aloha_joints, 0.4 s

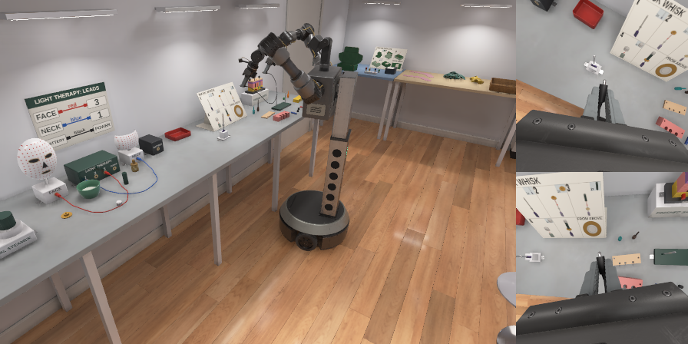R joints 143 31 -113 118 -71 14 -5, 525 -217 384, 47 0 -88, 0 -100 0, 13. L joints 146 29 -119 118 -66 15 -4, 526 213 384, 47 0 -88, 0 -100 0, 13. Torso joints 743. Base. Camera -286 2123 909, 30 -82 -49, -94 -35 1
[2.550, 0.503, -2.075, 2.052, -1.153, 0.267, -0.072, 0.12, 2.491, 0.540, -1.977, 2.052, -1.245, 0.247, -0.091, 0.12, 0.743, 0.000, 0.000, 0.000]

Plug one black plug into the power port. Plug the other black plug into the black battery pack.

[2.548, 0.505, -2.075, 2.051, -1.150, 0.267, -0.082, 0.00, 2.491, 0.538, -1.975, 2.053, -1.245, 0.249, -0.089, 0.00, 0.743, 0.000, 0.000, 0.000]
